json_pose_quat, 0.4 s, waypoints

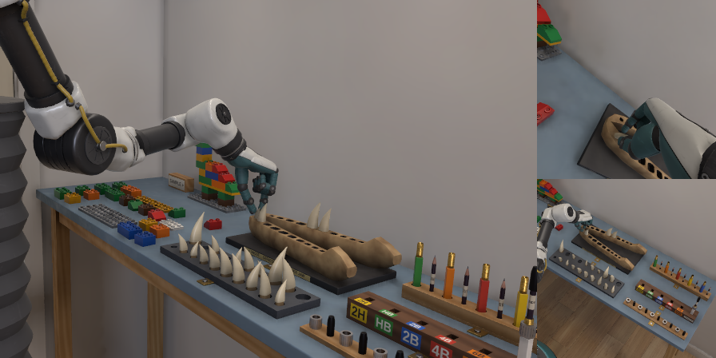R 585 -296 883, 2 -12 -99, 88 -46 8, 1, tips 14 35 124, 16 58 125, 7 45 63, -10 43 56, -22 41 52. Base. Camera -510 -860 1195, 88 43 -20, 45 -89 4
{"arm": {"position": [0.585, -0.296, 0.883], "rotation": [0.057, 0.854, 0.517, -0.022], "gripper": 0.001, "thumb": [0.014, 0.035, 0.124], "index": [0.016, 0.058, 0.125], "middle": [0.007, 0.045, 0.063], "ring": [-0.010, 0.043, 0.056], "little": [-0.022, 0.041, 0.052]}, "base": [0.000, 0.000, 0.000]}

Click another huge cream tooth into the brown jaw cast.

{"arm": {"position": [0.556, -0.269, 0.906], "rotation": [0.070, 0.709, 0.701, -0.024], "gripper": 0.012, "thumb": [0.015, 0.027, 0.124], "index": [0.015, 0.065, 0.126], "middle": [0.007, 0.042, 0.071], "ring": [-0.010, 0.041, 0.063], "little": [-0.021, 0.039, 0.057]}}
